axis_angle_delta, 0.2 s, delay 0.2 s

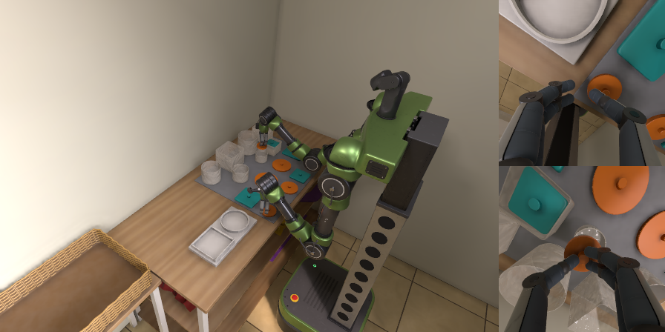R 673 -234 927, 0 0 -100, -71 71 0, 7, tips 0 -12 144, 12 12 146, -12 12 146. L 393 175 886, -1 0 -100, 50 -86 0, 21, tips 0 19 145, 12 -18 147, -12 -18 146. Base. Camera -120 1135 2009, 42 -66 -63, -82 -57 5

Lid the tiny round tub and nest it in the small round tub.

right position: -0.7 1.1 -3.7; rotation: -0.29 0.96 0.01 0.8; gripper: 0.0; thumb: 0.0 0.9 -0.4; index: 0.0 -0.8 -0.3; middle: 0.0 -0.7 -0.3
left position: 0.0 0.0 0.0; gripper: 2.0; thumb: 0.0 -0.1 0.0; index: 0.0 0.0 0.0; middle: 0.0 0.0 0.0
